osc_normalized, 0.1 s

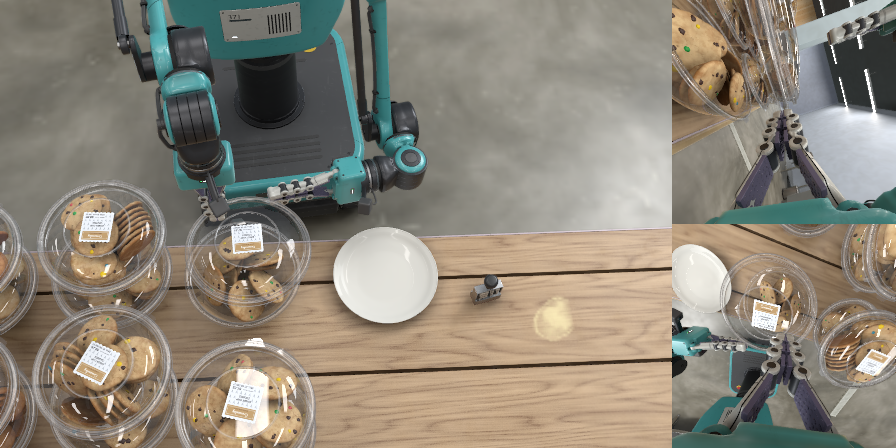R 710 -119 302, 0 0 -100, 0 -100 0, 0. L 611 -16 156, 13 -99 7, -11 6 99, 0. Camera 1351 -25 1435, -46 7 -89, 15 99 0

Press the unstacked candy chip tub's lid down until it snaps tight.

[0.000, 0.000, 0.000, 0.000, 0.000, 0.000, 1.00, 0.003, -0.019, -0.045, 0.000, 0.000, 0.000, 1.00]
